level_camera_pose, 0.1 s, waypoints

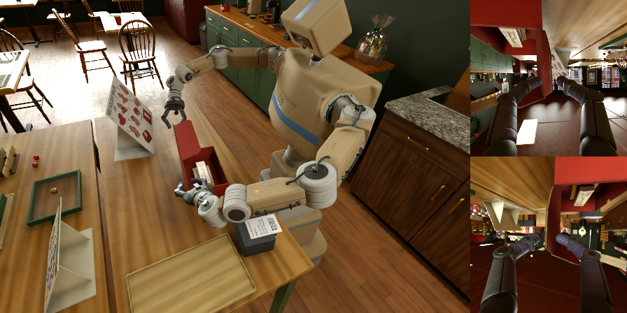R -261 628 919, 9 41 -91, 99 0 10, 24, tips 0 -21 146, 0 20 146. L -148 628 571, -46 40 79, -87 0 -50, 24, tips 0 21 146, 0 -20 147. Base. Camera 825, 1 66 75, 100 -2 0
R435657480509541409599500510024t500500500i500500500 L463657393454540579413500450024t500500500i500500500 B500500500

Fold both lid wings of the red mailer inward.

R435657479509541409599500510025t500499500i500502501 L463657394454540579413500450024i500499500 B500500501
